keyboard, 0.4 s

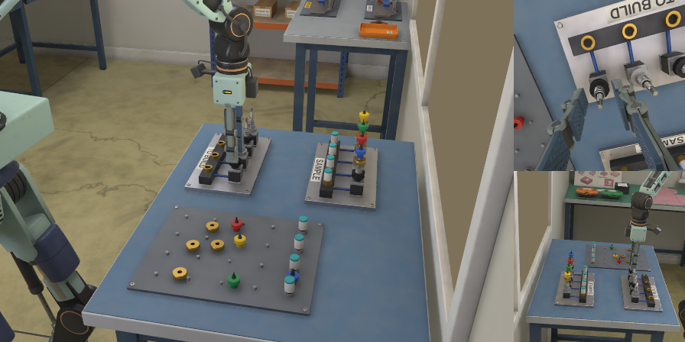R -47 591 1092, 1 100 1, 19 -1 98, 37. Base. Camera 673, 0 51 86, 100 0 0

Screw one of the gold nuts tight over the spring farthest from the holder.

> r12
